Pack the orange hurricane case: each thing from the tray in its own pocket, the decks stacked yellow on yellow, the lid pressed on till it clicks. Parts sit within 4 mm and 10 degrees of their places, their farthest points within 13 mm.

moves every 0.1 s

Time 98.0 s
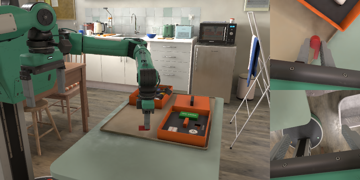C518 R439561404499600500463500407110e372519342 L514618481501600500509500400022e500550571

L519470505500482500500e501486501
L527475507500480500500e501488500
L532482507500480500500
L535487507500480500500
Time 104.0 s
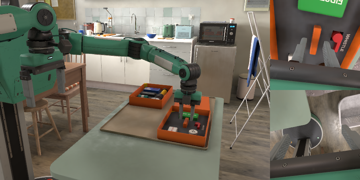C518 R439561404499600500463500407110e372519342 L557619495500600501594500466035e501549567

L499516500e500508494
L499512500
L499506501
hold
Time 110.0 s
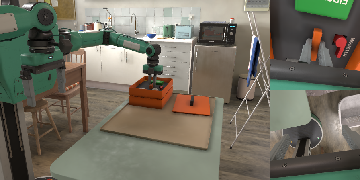C518 R439561405499600500463500407110e372519342 L523610591499600500594501466015e449541644

L499503499
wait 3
L499498500
hold
hold
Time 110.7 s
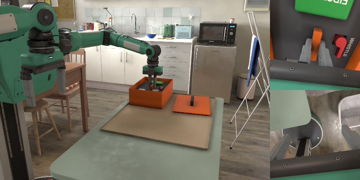C518 R439561405499600500463500407110e372519342 L524611591500600500594500466015e449541644

hold
L499499500500500500516
hold
hold
hold
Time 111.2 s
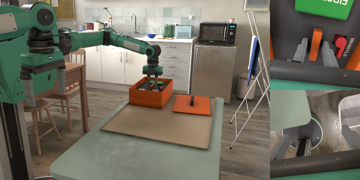C518 R439561405499600500463500407110e372519342 L524611591500600500594500466031e449541644

hold
hold
L499492499
L501485498
L512478493500499500500
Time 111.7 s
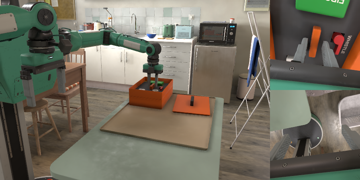C518 R439561405499600500463500407110e372519342 L524607591500600500594500466031e449541644

L525476488500498500500
L537483483500498500500
L544492480500498500500
L547497478500498500500
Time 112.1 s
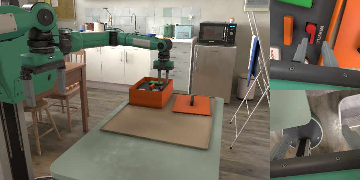C518 R440561405499600500463500407110e372519342 L541601584499600500595501469031e461541636

L547498478500498499506e542499464
L547500479501498499500
L547500479501498499500
L546505479500498499500
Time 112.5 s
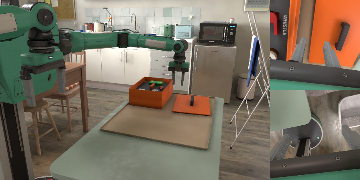C518 R439561405499600500463500407110e372519342 L561602575499600500596501472037e478542620

L545510479500498499500
L541519482501498499500
L534525485501498499500
L522526491500498499500
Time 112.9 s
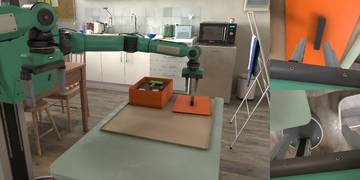C518 R439561404499600500463500407110e372519342 L577609569499600500597501475037e490546602

L510522496
L502513500
hold
hold
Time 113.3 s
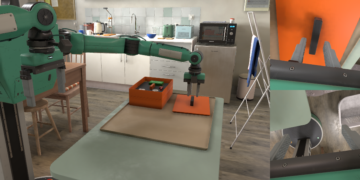C518 R439561405499600500463500407110e372519342 L579615568500600500597500476037e492549598

hold
L499507501e501501496
L499515501
L499519501
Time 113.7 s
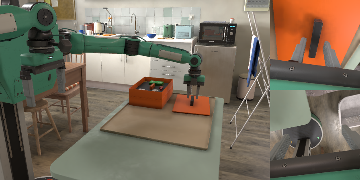C518 R439561404499600500463500407110e372519342 L579619568500600500597500476037e492550597

L499519500
L499515500
L498510500
L498505501
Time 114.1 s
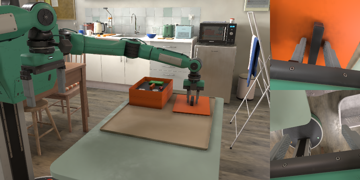C518 R439561404499600500463500407110e372519342 L579626568500600500597500475037e492553596

hold
hold
L499498500500500499475
hold
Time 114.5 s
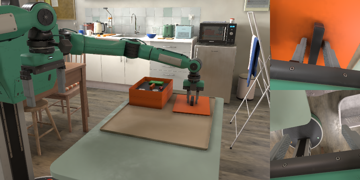C518 R439561404499600500463500407110e372519342 L579626568500600500597500475024e492553596

hold
hold
hold
L499499500500500500493
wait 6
L499491501
L499481501
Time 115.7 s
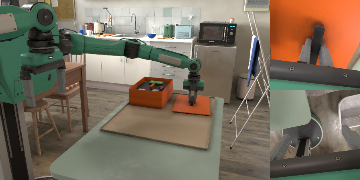C518 R439561404499600500463500407110e372519342 L579625568500600500597500475017e492553597

L499466500
L497455499e502480503
L495448501
L489448504500501500500
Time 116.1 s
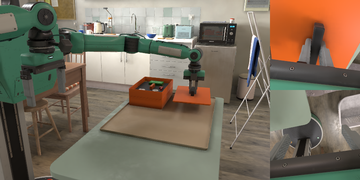C518 R439561405499600500463500407110e372519342 L579609569501600500597500476017e491545600

L476458510
L463469517500502500500
L454481521500502501500
L451488521500502501500e470494542
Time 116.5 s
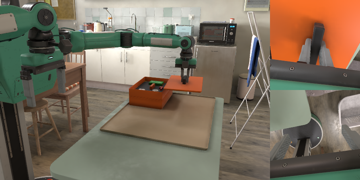C518 R439561405499600500463500407110e372519342 L565596574501600501596499473017e482541616

L450494521500502501500
L450497521500502501500
L450499521500502501500
L450500521500502500500
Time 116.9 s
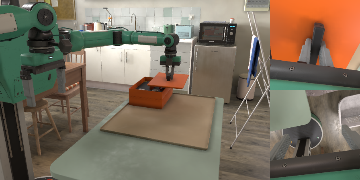C518 R439561405499600500463500407110e372519342 L545594583500600501595500470017e466540632

L451502521500503500500
L453503520
L463505515499502501500
L475506510
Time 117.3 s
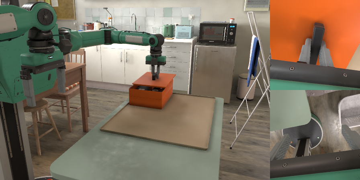C518 R439561405499600500463500407110e372519342 L526596590501600501594500467017e450540643

L488504504
hold
hold
hold
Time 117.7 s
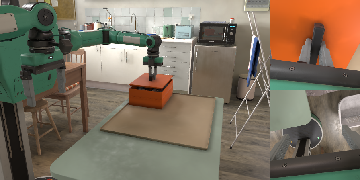C518 R440561405499600500463500407110e372519342 L524598591500600500594500467017e448540644

L498503499
L498508499
L499510499
L499508499
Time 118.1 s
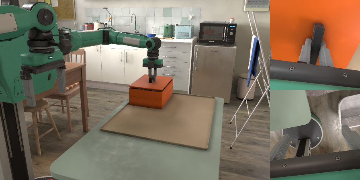C518 R439561405499600500463500407110e372519342 L524601591500600500594500467017e448540644

L499505499
L499503500
L498501500
hold
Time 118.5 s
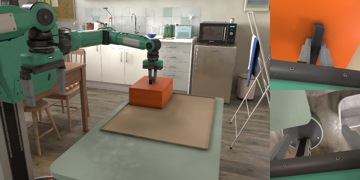C518 R439561405499600500463500407110e372519342 L524602591500600500594500467017e448540644

hold
L499503500
L499506500
L499508500
L499511500
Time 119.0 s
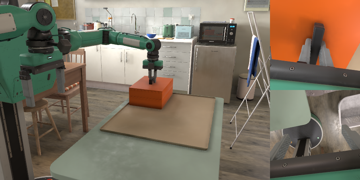C518 R439561404499600500463500407110e372519342 L524602591501600500594500467017e448540644

L499514500
L498516500
L498519501
L498521501
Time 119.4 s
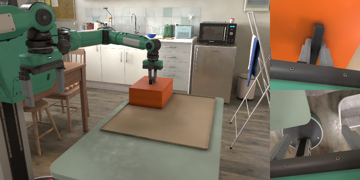C518 R439561404500600500463500407110e372519342 L524602591501600500594499467017e448540644

L498522501
hold
hold
L499515500
L499508500
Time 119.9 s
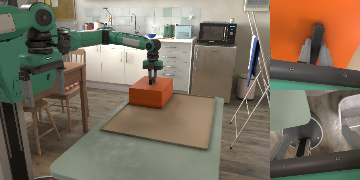C518 R439561404499600500463500407110e372519342 L524603591501600500594499467017e448540644

L499503500
L498498500
L498497500
hold
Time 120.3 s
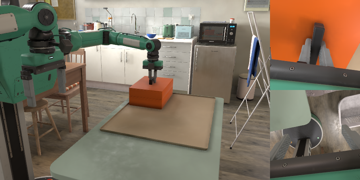C518 R440561405499600500463500407110e372519342 L524603591501600500594499467017e448541644

hold
hold
L498498500500501500519
hold
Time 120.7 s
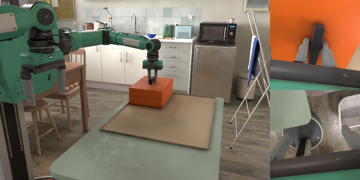C518 R439561405499600500463500407110e372519342 L524602591501600500594499466035e448540644

hold
hold
L499498499
L499491500
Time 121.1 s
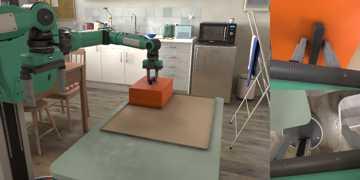C518 R439561405499600500463500407110e372519342 L524602591501600500594500466036e448540644

L499481500500500500540
L498467500500500500540
L496455499500500500540
L489449497500500500540
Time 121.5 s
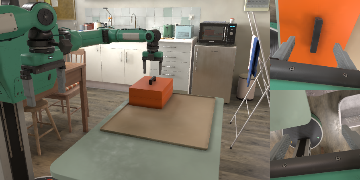C518 R439561405499600500463500407110e372519342 L523587591501600500594499466093e447539645

L479451494501500500528
L467459492
L460469490
L464480491
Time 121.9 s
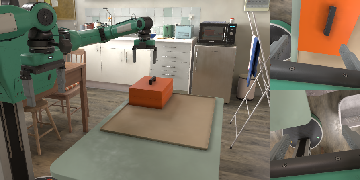C518 R439561405499600500463500407110e372519342 L509571587501600501594499466110e443538647

L473489493
L485496496
hold
hold
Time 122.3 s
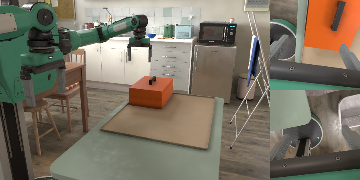C518 R439561405499600500463500407110e372519342 L504570586501600501594500466110e440538648

hold
hold
hold
hold
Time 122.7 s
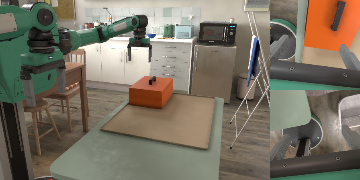C518 R439561405499600500463500407110e372519342 L504570586501600501594500466110e440538648

hold
hold
hold
hold
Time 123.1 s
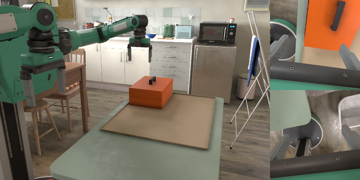C518 R439561405499600500463500407110e372519342 L504570586501600501594500466110e440538648

done
